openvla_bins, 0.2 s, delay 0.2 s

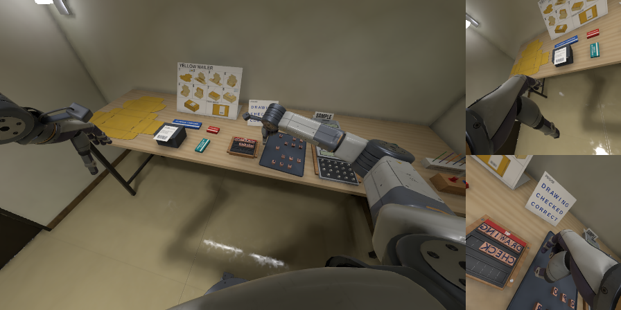R 157 -78 764, 0 69 72, 26 -70 67, 19, tips 15 23 124, 16 71 125, 6 44 74, -10 41 66, -21 39 59. L -374 -2 438, 0 69 73, 26 70 -66, 96, tips 15 12 123, 21 -106 124, 4 -106 125, -13 -107 122, -28 -104 102. Base. Camera 573, 0 -69 -73

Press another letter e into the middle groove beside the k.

162 127 135 128 128 128 53 128 128 128 128 128 128 128 128 128 128 128 128 128 128 128 128 128 128 128 128 128 255 128 128 128 128 128 128 128 128 128 128 128 128 128 128 128 128 128 128
